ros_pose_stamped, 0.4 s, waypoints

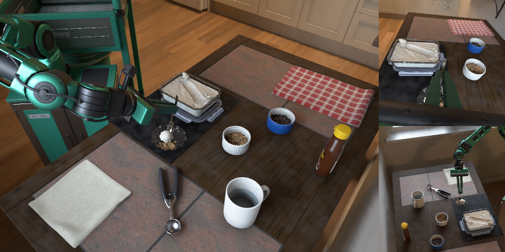R 609 418 912, -49 65 -57, 80 60 0, 7. Camera 1277 411 1506, -70 6 -71, 9 100 0
pose: {position: {x: 0.6093, y: 0.4184, z: 0.9122}, orientation: {x: -0.398, y: -0.793, z: -0.204, w: 0.413}}
gripper: {position: 0.0069}

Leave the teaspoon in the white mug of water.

pose: {position: {x: 0.6566, y: 0.4531, z: 0.9736}, orientation: {x: -0.459, y: -0.771, z: -0.222, w: 0.381}}
gripper: {position: 0.0000}
